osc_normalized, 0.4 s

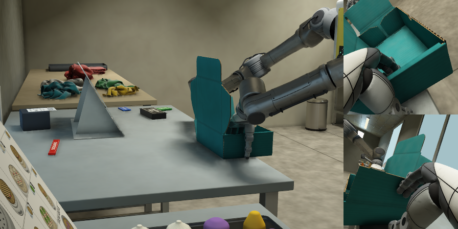R 602 -218 881, 0 72 -69, 44 62 65, 56, tips 13 15 134, 24 86 135, 7 87 135, -11 88 131. L 607 118 799, -4 0 -100, 0 100 0, 61, tips 12 -12 134, 25 -89 135, 7 -89 135, -11 -90 131. Base. Camera 1225 1448 1182, -27 -95 -18, -96 27 0

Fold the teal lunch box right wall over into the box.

[0.053, 0.337, -0.015, -0.036, -0.312, 0.305, -0.23, -0.002, -0.014, 0.000, 0.005, 0.027, 0.000, 0.000, 0.016, 0.000, 0.000, 0.014, 0.000, -0.002, 0.002, 0.001, 0.000, 0.000, 0.000, -0.33, 0.000, 0.000, 0.000, 0.000, 0.000, 0.000, 0.000, 0.000, 0.000, 0.000, 0.000, 0.000, 0.000, 0.000, 0.000]
